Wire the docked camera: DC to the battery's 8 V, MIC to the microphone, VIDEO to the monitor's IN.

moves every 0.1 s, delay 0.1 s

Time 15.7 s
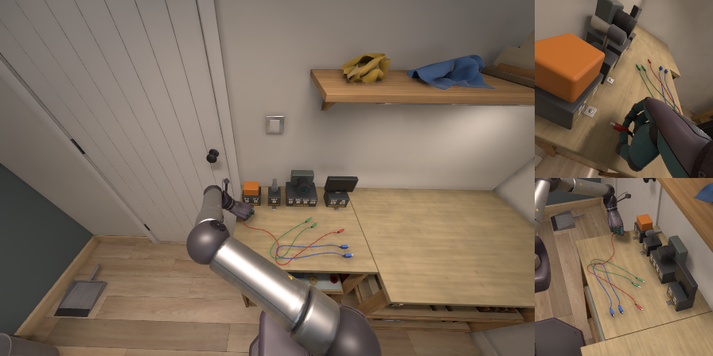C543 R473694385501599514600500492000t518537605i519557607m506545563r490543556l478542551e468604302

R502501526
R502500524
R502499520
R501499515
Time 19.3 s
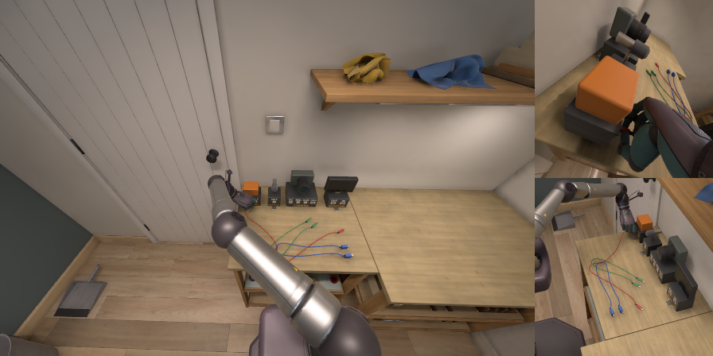C543 R473695399501599515599500489000t515537605i519557607m506545563r490543556l478542551e475613314

hold
R501499498
hold
R501499498
hold
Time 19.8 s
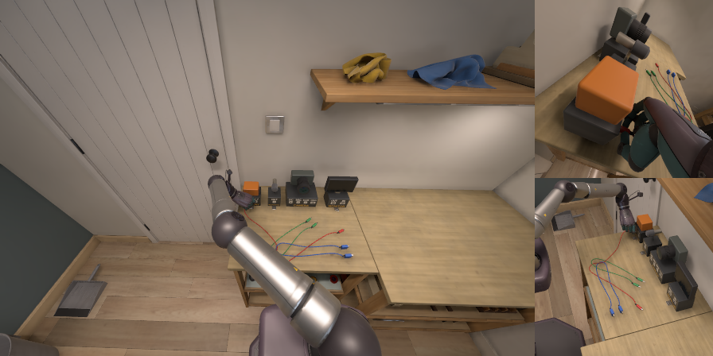C543 R473695400501599515599500489000t515537605i519557607m506545563r490543556l478542551e476614315

Rt502512493i502488493
Rt500502499i500498499
Rt500498500i500501500
Rt500496500i499504500
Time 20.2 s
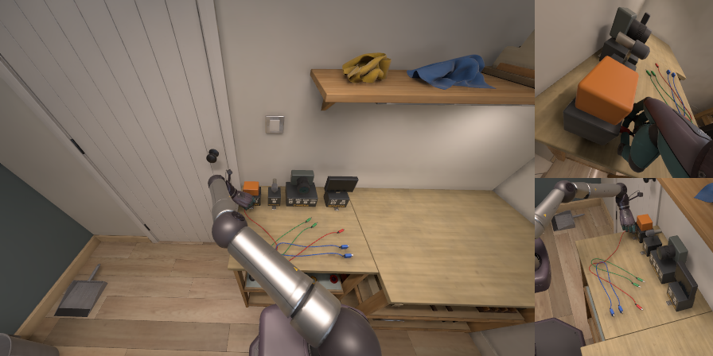C543 R473694400501599515599500489001t514536605i519558608m506545563r490543556l478542551e476614315

Rt501494500i499506499m500499502r500499501l500499501
Rt502493501i499507500m500499505r500499502l501497503
Rt502496501i499504500m500498507r500498506l500499504
Rt502499501m500499507r500499504l501498504
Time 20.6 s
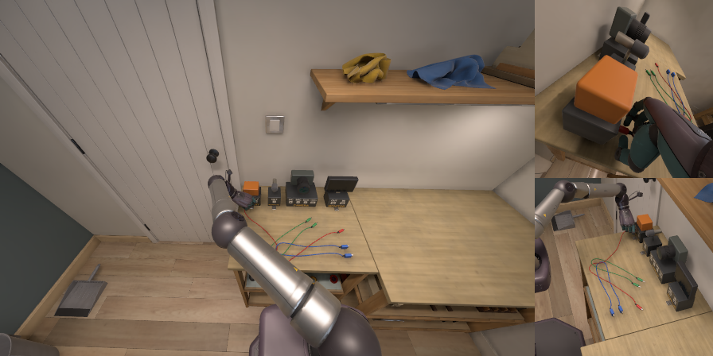C543 R473695400501599515599500489010t516529606i518565608m506544567r490542558l478540553e475613315

R501498498m500500506r500497504l501499505
R500495496r500499505l500500503
R501490494m500500503l500500503
R503481491500502500500
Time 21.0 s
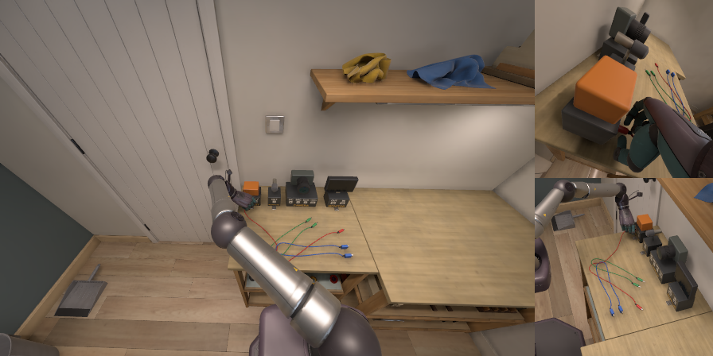C543 R473694399501599515599500489010t517529606i518565608m507543573r490540564l478540558e475612314

R511474487500504500500r500500502
R527470483500508500500l501500501
R543473479500511500500
R558482478500514500500
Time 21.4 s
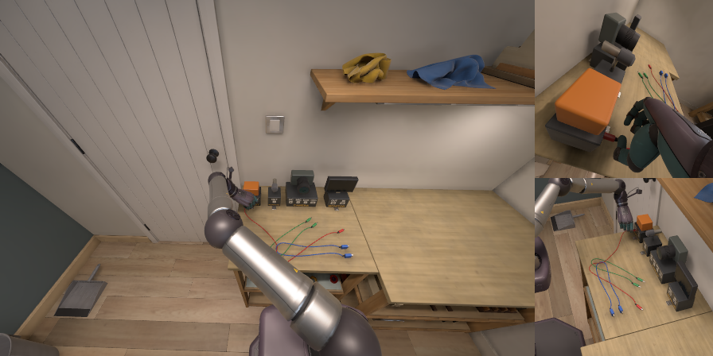C543 R480685394502599515598500482009t517529606i518565608m507543574r491540566l479539559e473602309

R566492478500516500500
R570498479499516500500
R571500479499517500500
R571500480500516500500
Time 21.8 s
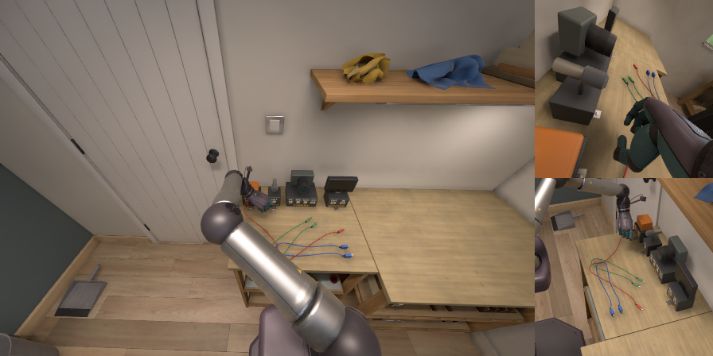C543 R501684388504599514594501465009t517529606i518565608m507543574r491540566l479539559e476593309

R571500480500517500500i500499500
R571500479500516500500
R571500479499517500500
R571500480499516500500
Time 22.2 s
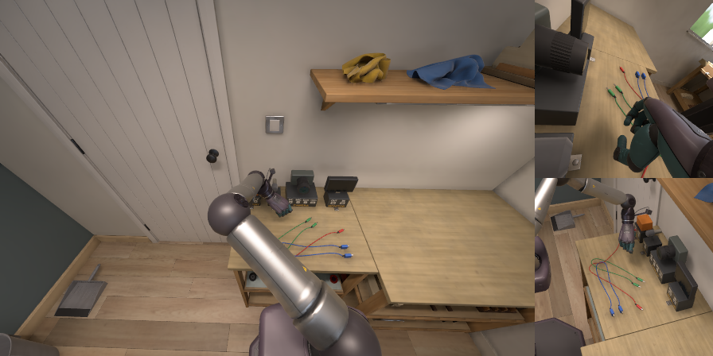C543 R524684381507599513586501448009t517530606i518564608m507543574r491540566l479539559e481588312

R571500480500516499500
R571500480500516499500e521499519
R571501479500517500500e523501521
R571501480500517500500
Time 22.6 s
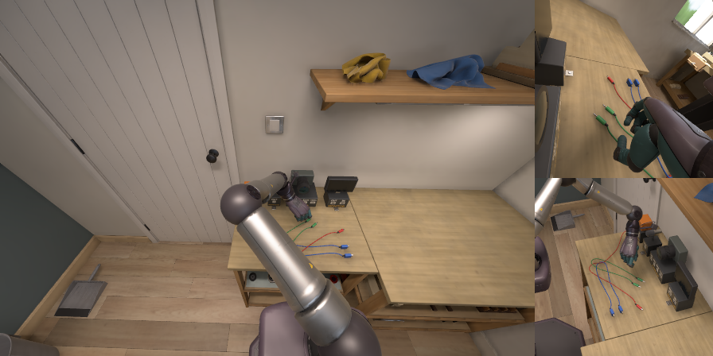C543 R547684375509599511575500434009t517530606i518564608m507543574r491540566l479539559e488587318

R572501480500516500500
R571500480499516500500
R571501479499516500500
R570505480500516500500
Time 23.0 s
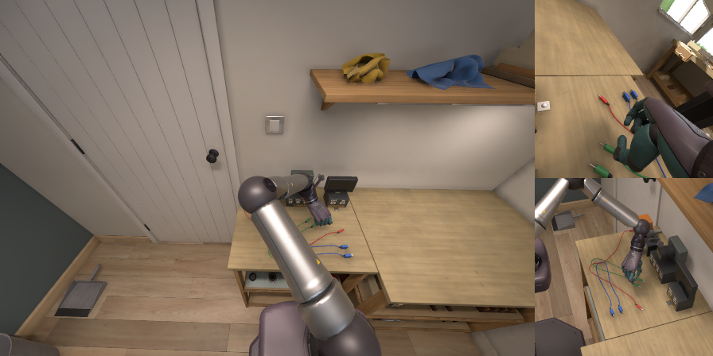C543 R570685369511599508561500421009t517530606i518564608m507543574r491540566l479539559e498588326

R564514481500516500500t500501500
R550526486500514500500
R533533490500511500500
R517530494
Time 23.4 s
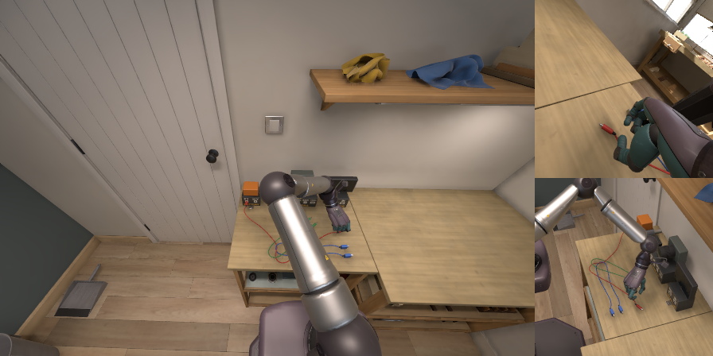C543 R588692364512599506547500412008t517530606i518564608m507543574r491540566l479539559e510594334

R507520497500503500500
hold
R500504499500501500500
hold
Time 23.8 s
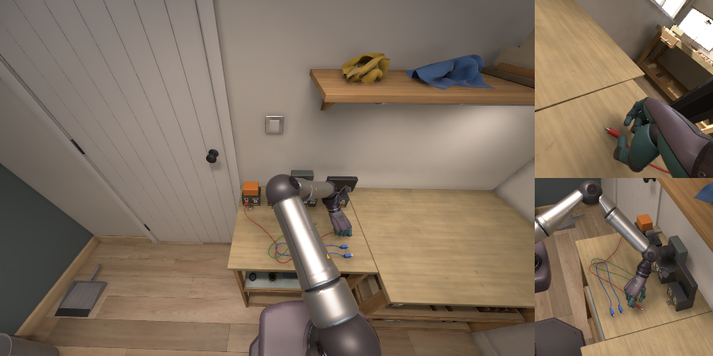C543 R589697363512599506545500411008t517530606i518564608m507543574r491540566l479539559e512597336

R501500499
hold
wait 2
R500502500
R500505501
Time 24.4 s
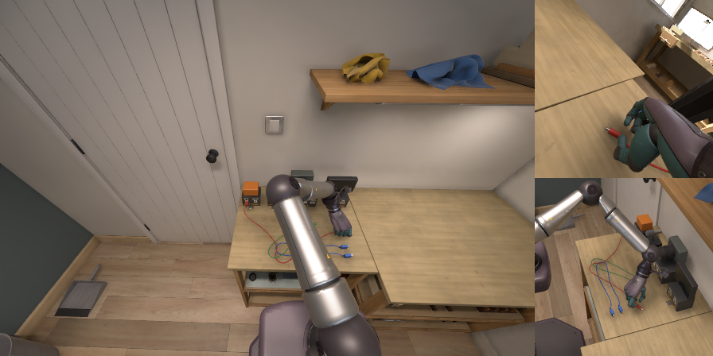C543 R590697363512599506544500410008t517530606i518564608m507543574r491540566l479539559e512597336

R500510501501500500500
R500513501
R501514500
R501512500
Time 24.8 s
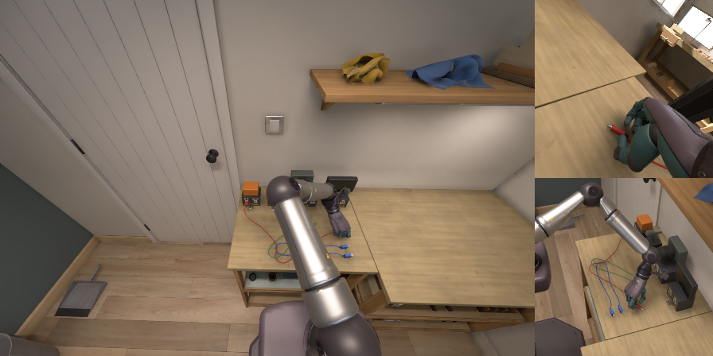C543 R589701364512599506544500410008t517530606i518564608m507543574r491540566l479539559e513600337

R501509499
R501506499
hold
hold
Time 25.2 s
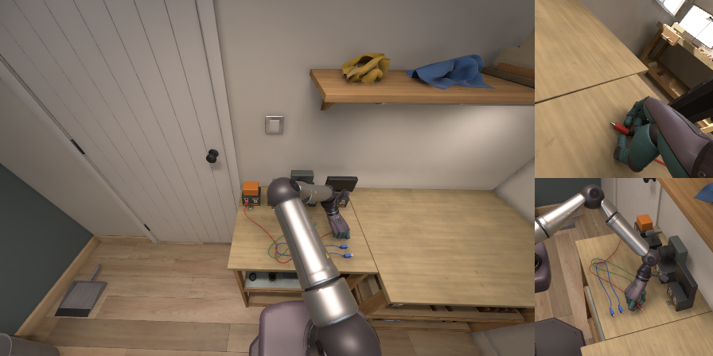C543 R590703364512599507544500410008t517530606i518564608m507543574r491540566l479539559e513602338

R500500500
Rt500504500i500495500
hold
Rt500504500
Ri500495500
Rt500502500
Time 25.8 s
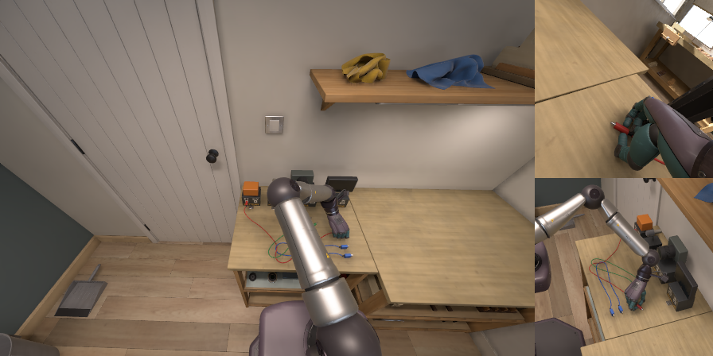C543 R589703364512599507544500410002t517534606i518560608m507543574r491540566l479539559e513602338

Rt500498500i500499500
Rt501506496i501493496m500500498r500501498l500500499
Rt502514491i503486491m500500497r500500497l500500497
Rt503520487i504482487m500500497
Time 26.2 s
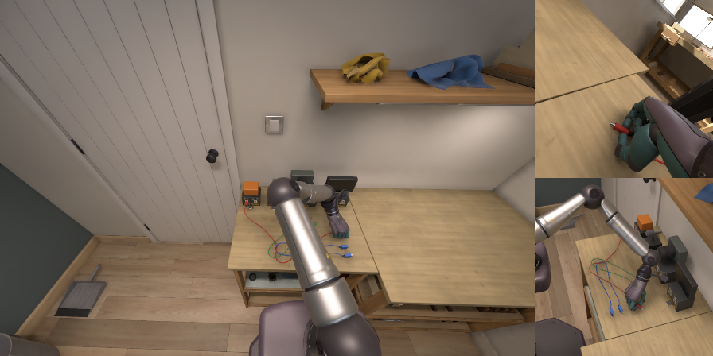C543 R589703364512599506544500410000t518535606i519557607m507543573r491540565l479539559e513602338

Rt503518489i504484488m500500497r500500497
Rt503519489i504482488m500500497r500500497l501501498
Rm500500497l501501498
R501500499m500500497r499500497l500501498
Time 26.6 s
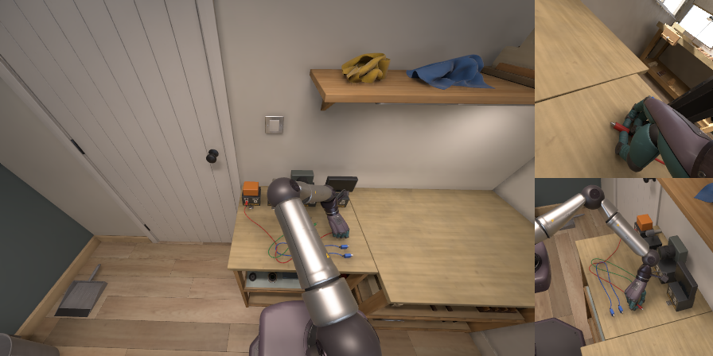C543 R589703364512599506544500410000t518537605i519556607m507543569r491540562l479540556e513602338

Rm500500497l500500498
Rm500500497r500500497l500500498
hold
Rm500501497r500501498l500501498
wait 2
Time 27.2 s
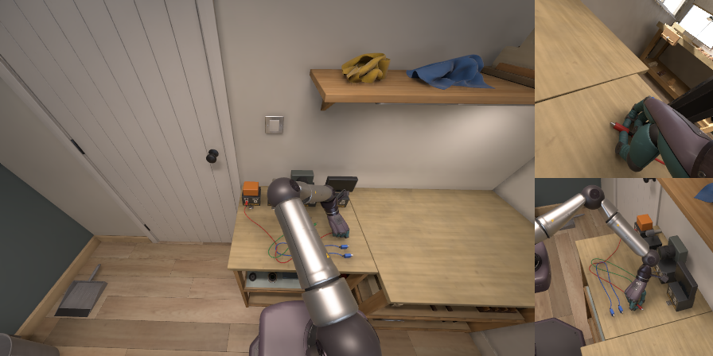C543 R589704364512599506544500410000t518537605i519556607m507544564r490540558l479541552e513602338

R500498499m500501499r500501499l500501499
R500495499
R500487499500498500500
R499478499500495500500i504481487r499501499
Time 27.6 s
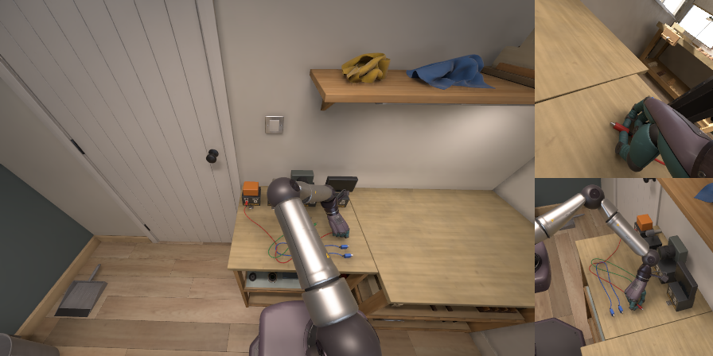C543 R589702364512599506545500411000t518537605i519556607m507545563r490541557l478542551e513601337

R494468500500489500500
R486462500500484500500
R473467503500479500500
R461476504500477499500
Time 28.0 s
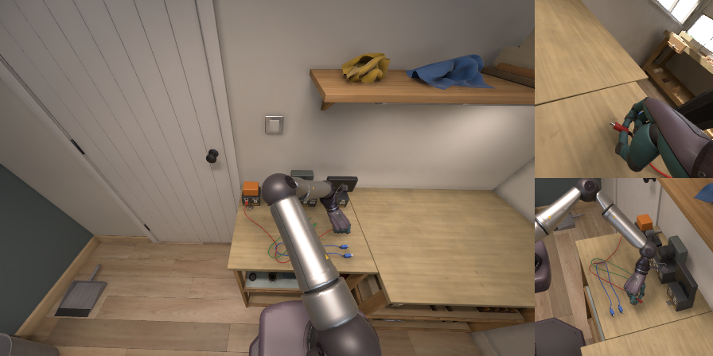C543 R585692365511599508558501418000t518537605i519556607m507545563r490542556l478542551e506592332

R453488506500476499500
R449495507500476499500
R447500507500476500500
R447501507500476500500
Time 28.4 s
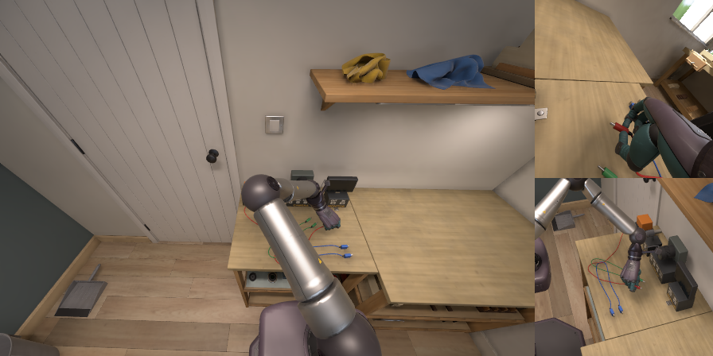C543 R570689367509599511578500437000t518537605i519556607m507545563r490542556l478542551e494586323

R447501506500476500500
R447501506500476500500
R447501506500476500500
R448502507500476500500
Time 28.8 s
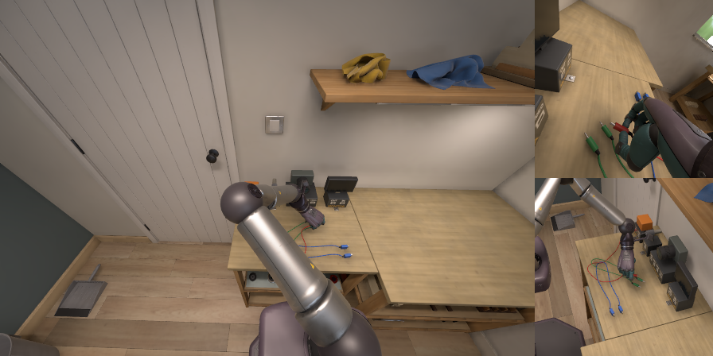C543 R552689369506599513592500460000t518537605i519556607m507545563r490542556l478542551e484584313

R449504511500476500500
R452506514500477501500
R462510519500481501500
R474513522500486500500
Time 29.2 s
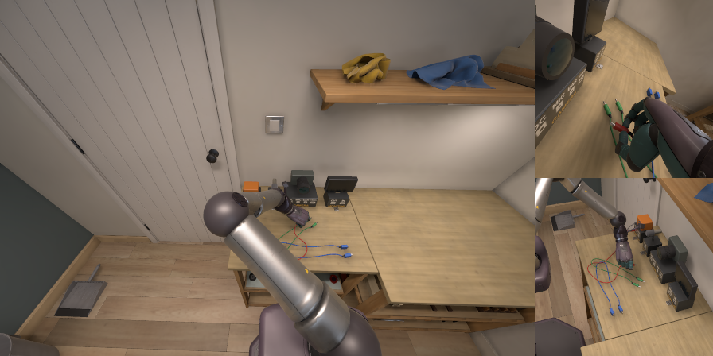C543 R536691374502599514599500485000t518537605i519556607m507545563r490542556l478542551e478584306

R486512520500492500500
R495510515
hold
hold
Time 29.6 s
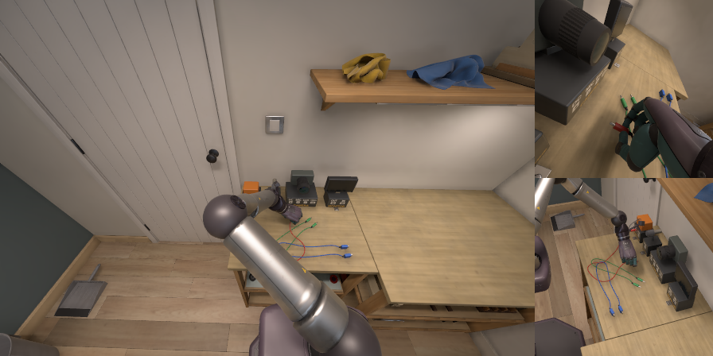C543 R532695380502599514600499492000t518537605i519556607m507545563r490542556l478542551e478588308

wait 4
R500499500
hold
hold
R501499500
hold
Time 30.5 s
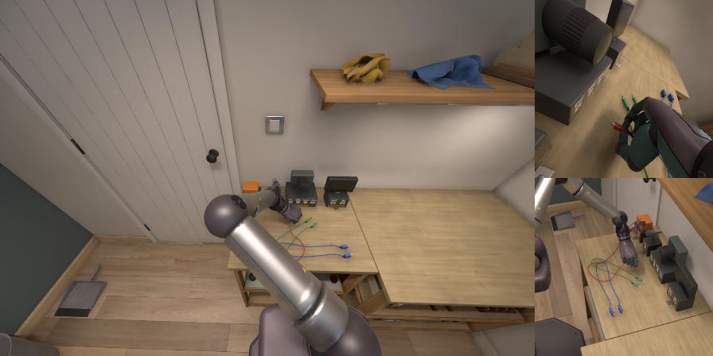C543 R532695380501599514600500492000t518537605i519556607m507545563r490542556l478542551e478588309

hold
R501499503
R501499507
R502499514500499500500
R502499520
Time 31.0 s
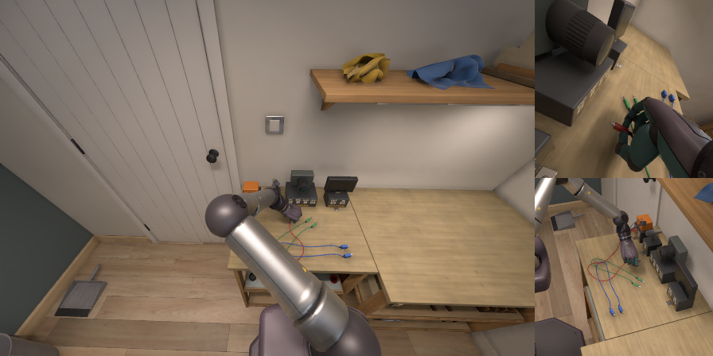C543 R532695382501599514600500492000t518537605i519556607m507545563r490542556l478542551e479589310

R502499525500498500500
R502500527
R502500525
R502499521
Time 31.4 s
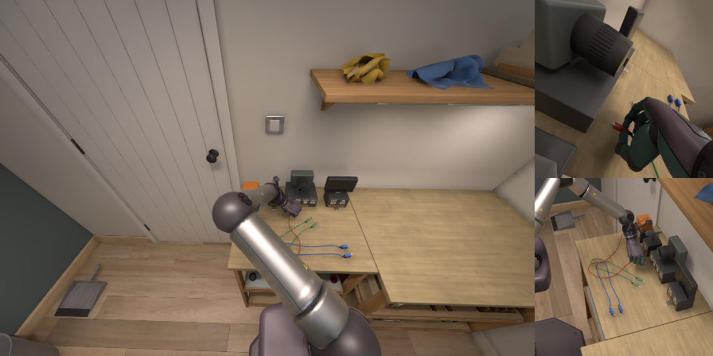C543 R532695391501599514600499494000t518537605i519556607m507545563r490542556l478542551e481592315

R501499515
R501499510
R501499506
R501499504
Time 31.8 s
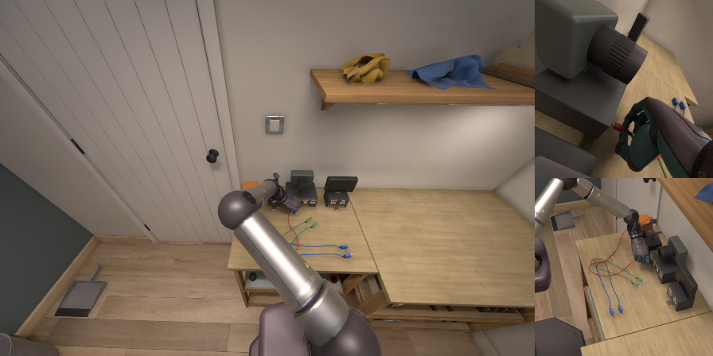C543 R533695395501599514600499494000t518537605i519556607m507545563r490542556l478542551e483594317

R501499503
R501499503t502518490i504481486r500501500
R500499504500501500500
R500499505500502500500
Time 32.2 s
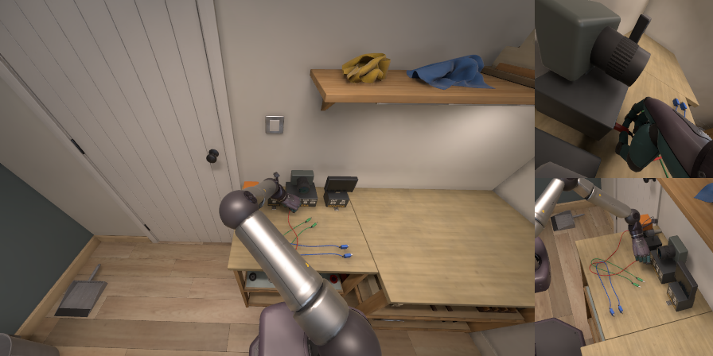C543 R533695396501599514600499494000t517537605i519556607m507545563r490542556l478542551e484594318

hold
hold
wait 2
R500499503500501500500
R500499505500502500500
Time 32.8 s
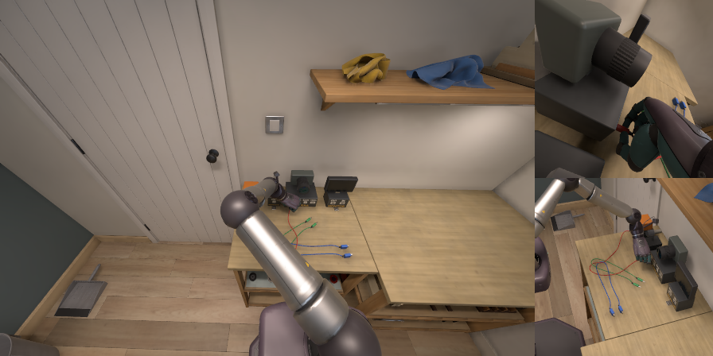C543 R533695397502599513600499492000t517537605i519556607m507545563r490543556l478542551e484595319

R500498506501503500500
R500498506501503501500
R500498507501503501500
R500498507
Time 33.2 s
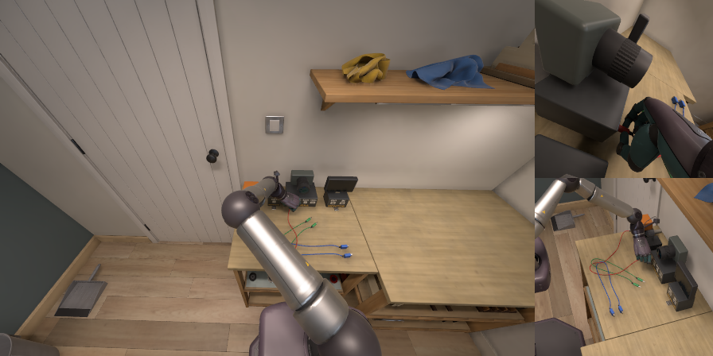C543 R533695398502599514599499489000t516537605i519556607m507545563r490543556l478542551e485596320

R500498507500503500500
R499498507500503500500
R499497508500503500500
R499497509501502500500
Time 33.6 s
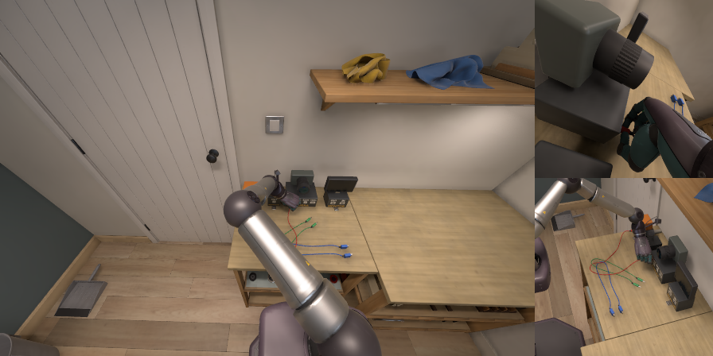C543 R533695399503599513599499485000t515537605i519556607m507545563r490543556l478542551e485598321

Rt507518490
Rt506518489i504481487
R500498504500498500500
R500498500500495500500
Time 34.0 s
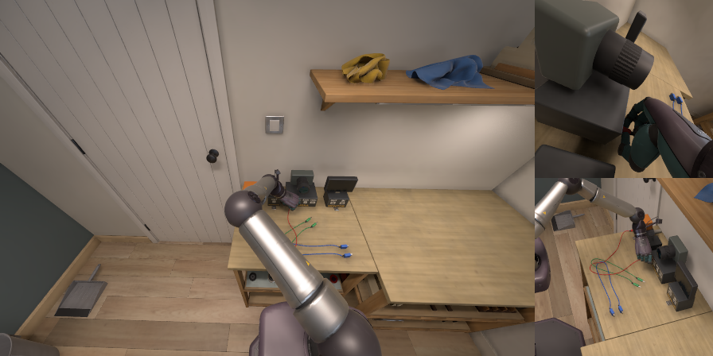C543 R532695400503599513599499483000t514537605i519557607m507545563r490543556l478542551e485598322

R501498497500493501500
R501499494500492501500
R501499494
R501499495500496500500
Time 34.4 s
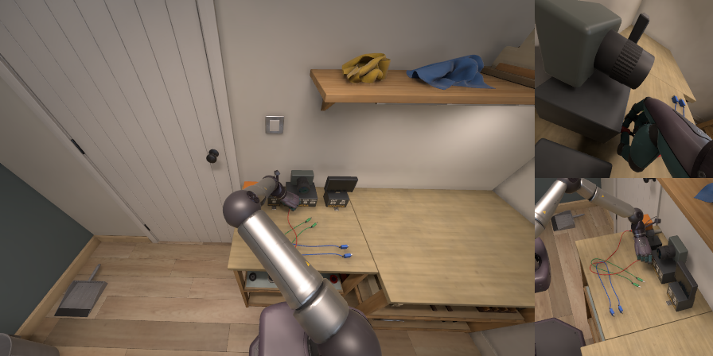C543 R533695398501599514600500490000t516537605i519556607m507545563r490543556l478542551e484595319

hold
hold
hold
R501499499
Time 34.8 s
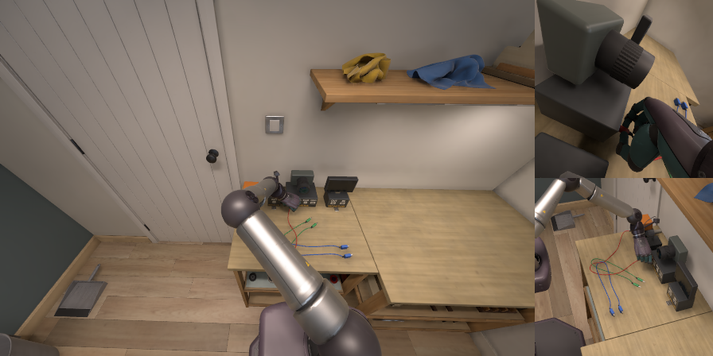C543 R533695398501599514600500493000t517537605i519556607m507545563r490543556l478542551e484595318

hold
hold
Rt503519488
R501499499
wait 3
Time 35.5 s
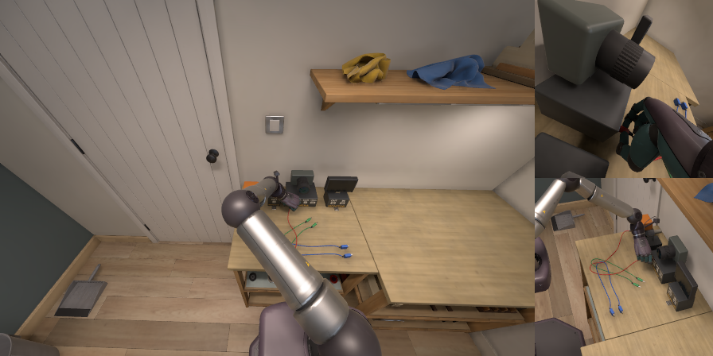C543 R533695398501599514600500492000t516537605i519556607m507545563r490543556l478542551e484595319

R501499499
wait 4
Rt501511494i502489494
Rt500501500i500498500
Rt500498500i499502500
Rt500496500i499504499
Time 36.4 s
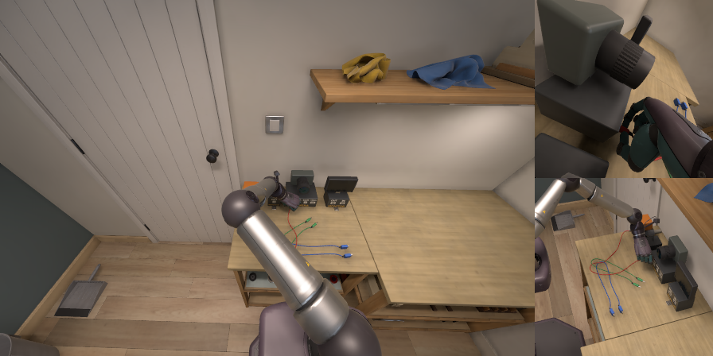C543 R533695398501599514600500492000t516535606i520557608m507545563r490543556l478542551e484595319

Rt500494500i499507499m500499502r500499502l500499501
Rt501493501i499507500m500499506r500500504l501498503
Rt501497501i499504501r500499504l501498506
Rm500500506r500498507l500499504
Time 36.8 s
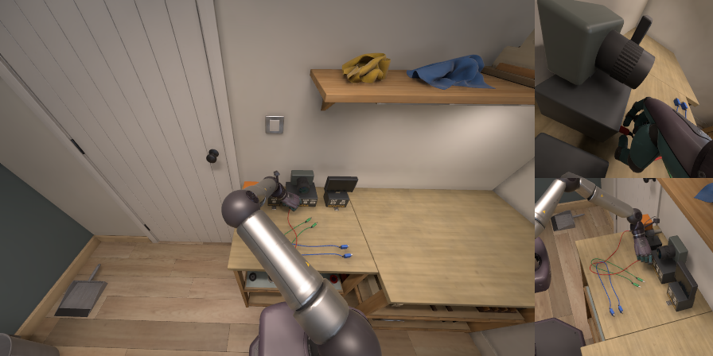C543 R533695398501599514600500492010t516529606i518564608m507544566r490542559l478541553e484595319

R501498498m500500506
R501495497t501501500r500499504l500500502
R501489494500502500500i500499500m499500504r500500502
R503481490500506501500r500500502
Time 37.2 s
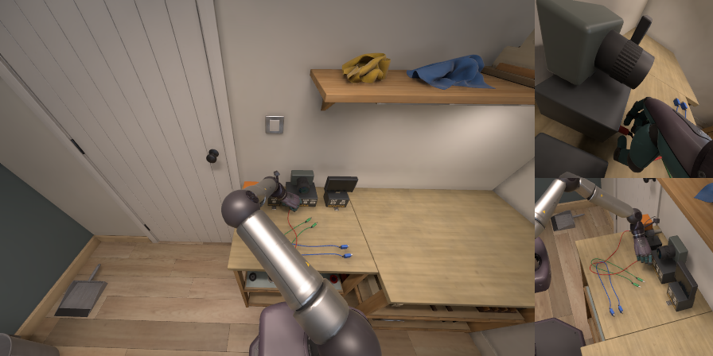C543 R533694398501599514600500492010t517529606i518565608m507544573r490540565l478540557e484594318

R507475486501512501500t500501499i500498499m500500501r500500501l501499502
R513474481501518502500t500501500i500499500l501499502
R519478478501523502500i500498499
R524485476501525502500i500499500
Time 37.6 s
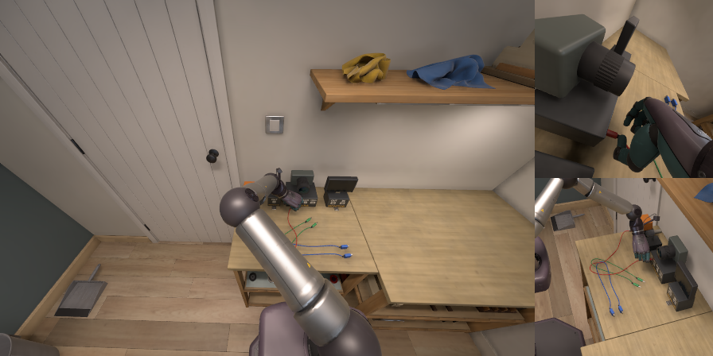C543 R535687393502599514598501479008t518530606i518563608m506544574r490540566l479539559e485589317

R528493475501526502500i500498499
R530499475501526503500t500501500i500500501
R529506476501526503500i500499500
R528512478501526503500t500501500i500500501
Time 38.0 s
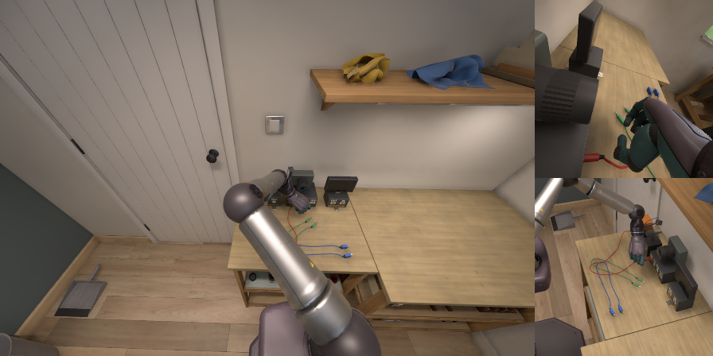C543 R544685386504599515587504452007t518531607i518562608m507544574r490540566l479539559e489587319

R525519481501525502500t500501500i500499500
R519526485501525502500
R513528490501522502500
R507524494501516502500
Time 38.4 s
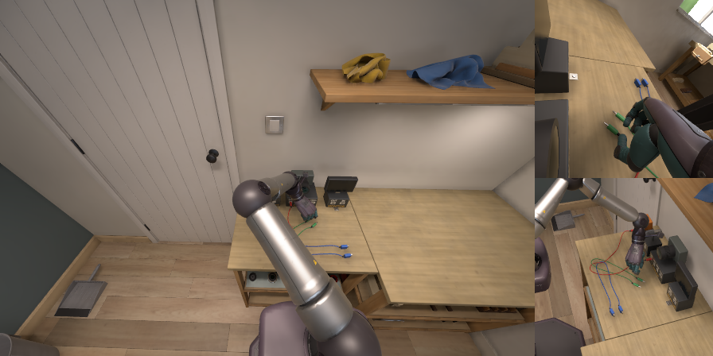C543 R551691380505599515570507429006t518532607i518562608m507544574r490540566l479539559e493592325

R504516497501509501500
R501508498
hold
R501501499
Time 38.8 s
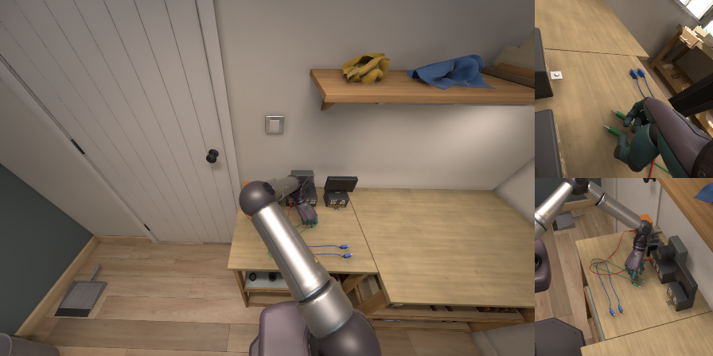C543 R552696379506599515562508422006t518532607i518562608m507544574r490540566l479539559e495595327

hold
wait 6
R500502499
R500505500
R500509501
